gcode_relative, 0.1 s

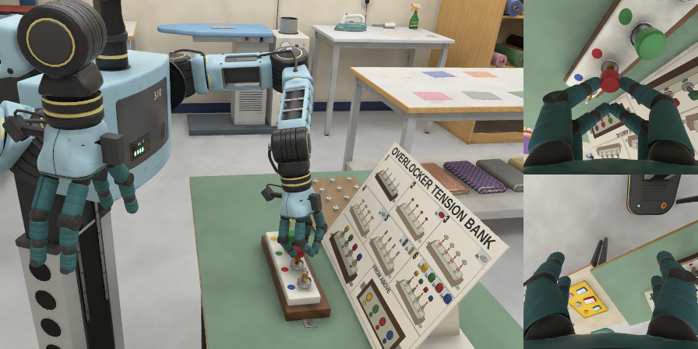R 260 -398 348, 0 0 -100, 0 100 0, 112, tips 19 -66 131, 19 66 131, -19 66 131, -19 -66 131. L 463 5 102, 24 -10 -97, 40 92 0, 19, tips 19 17 131, 19 -19 131, -19 -7 127, -19 5 127. Base. Camera 578 -807 660, -23 87 -44, 96 28 5

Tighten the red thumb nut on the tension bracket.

T2 G91 G1 X-3.1 Y-2.2 Z-0.1 A-0.1 B0.1 C-12.9 S4.1
